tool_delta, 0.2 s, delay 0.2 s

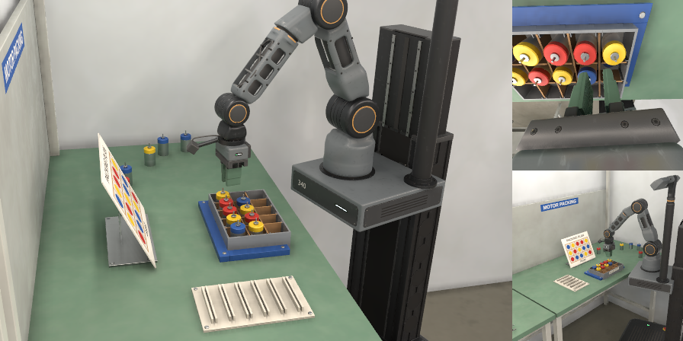R -45 655 1463, 0 100 1, -41 -1 91, 18. Base. Camera 770, 1 40 92, 100 -3 0

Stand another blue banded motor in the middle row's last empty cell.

R541558497500500464500 B500500500
